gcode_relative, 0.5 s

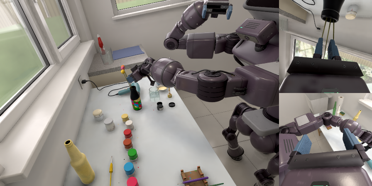R 467 -69 510, 43 85 -28, 90 -40 18, 94. L 916 -176 231, 72 -48 -51, 52 85 -7, 18. Camera 895 696 648, -1 -85 -52, -98 12 -17

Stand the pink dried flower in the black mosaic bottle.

T2 G91 G1 X-39.6 Y25.8 Z12.3 A0.0 B0.0 C0.0 S58.3
